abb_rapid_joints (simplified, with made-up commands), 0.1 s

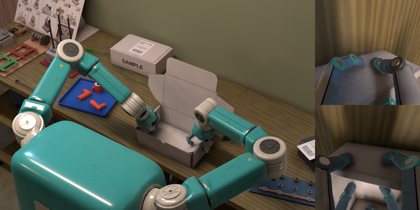R joints 92 54 -79 109 84 -69 -60, 494 -121 71, 26 19 -95, -72 70 -6, 62, tips 0 -37 123, 37 0 123, 0 38 123, -37 0 123. L joints 108 42 -104 115 62 -67 -29, 498 107 40, 55 3 -84, 58 71 40, 10, tips 0 15 122, 16 0 122, 0 -8 122, -8 0 122. Torso joints 326. Base. Camera -624 -695 1296, 63 43 -64, 56 -83 -1
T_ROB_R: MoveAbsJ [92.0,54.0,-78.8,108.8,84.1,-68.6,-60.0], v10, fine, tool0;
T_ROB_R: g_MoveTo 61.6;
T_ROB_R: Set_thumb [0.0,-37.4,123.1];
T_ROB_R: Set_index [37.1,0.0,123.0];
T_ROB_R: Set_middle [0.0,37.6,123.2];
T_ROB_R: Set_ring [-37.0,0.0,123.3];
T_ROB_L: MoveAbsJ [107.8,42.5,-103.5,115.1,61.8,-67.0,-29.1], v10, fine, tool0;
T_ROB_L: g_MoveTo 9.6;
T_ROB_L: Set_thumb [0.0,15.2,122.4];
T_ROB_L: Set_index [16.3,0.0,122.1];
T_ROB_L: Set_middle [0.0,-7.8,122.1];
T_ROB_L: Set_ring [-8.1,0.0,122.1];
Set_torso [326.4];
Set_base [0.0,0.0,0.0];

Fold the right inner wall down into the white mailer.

T_ROB_R: MoveAbsJ [96.2,49.8,-84.3,110.1,75.8,-73.7,-51.0], v300, fine, tool0;
T_ROB_R: g_MoveTo 59.6;
T_ROB_R: Set_thumb [0.0,-36.4,123.0];
T_ROB_R: Set_index [37.0,0.0,123.0];
T_ROB_R: Set_middle [0.0,36.3,123.2];
T_ROB_R: Set_ring [-36.4,0.0,123.3];
T_ROB_L: MoveAbsJ [106.8,41.0,-104.8,115.5,57.7,-68.0,-25.7], v60, fine, tool0;
T_ROB_L: g_MoveTo 0.0;
T_ROB_L: Set_thumb [0.0,-14.5,100.2];
T_ROB_L: Set_index [-22.2,0.0,88.4];
T_ROB_L: Set_middle [0.0,29.9,83.3];
T_ROB_L: Set_ring [27.5,0.0,84.5];
